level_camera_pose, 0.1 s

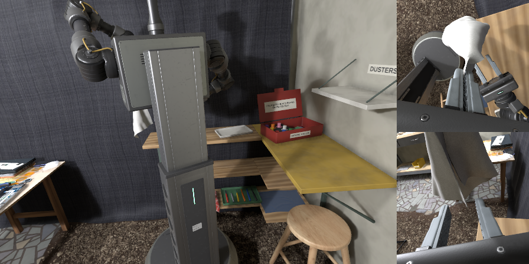R -306 377 1266, -91 31 -28, -30 0 96, 36. L -375 177 1222, 0 100 0, 49 0 87, 2. Base. Camera 548, -3 36 93, 100 8 0
R424594566409531472470500596036 L406544556500600500549500587002 B500500500

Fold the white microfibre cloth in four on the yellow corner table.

R420595565411530467465500594036 L406544555500600500549500587002
